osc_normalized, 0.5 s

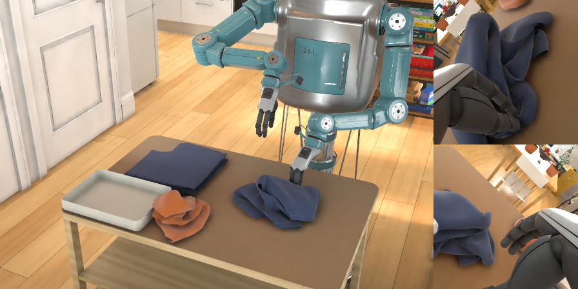R 436 -79 1003, 0 0 -100, 100 0 0, 60, tips 15 9 124, 21 84 125, 4 84 126. L 448 44 822, 1 0 -100, -98 17 -1, 0, tips 15 -43 125, 21 -59 125, 4 -57 126. Base. Camera 2005 471 1829, -80 -37 -47, -42 91 0

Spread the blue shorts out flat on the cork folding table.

[0.000, 0.000, 0.000, 0.000, 0.000, 0.000, -0.25, 0.000, 0.000, 0.000, 0.000, 0.000, 0.000, 0.000, 0.000, 0.000, 0.002, 0.032, 0.220, 0.000, 0.000, 0.000, 1.00, 0.000, 0.000, 0.000, 0.003, 0.006, 0.003, 0.000, 0.000, 0.000, 0.000, 0.000, 0.000]
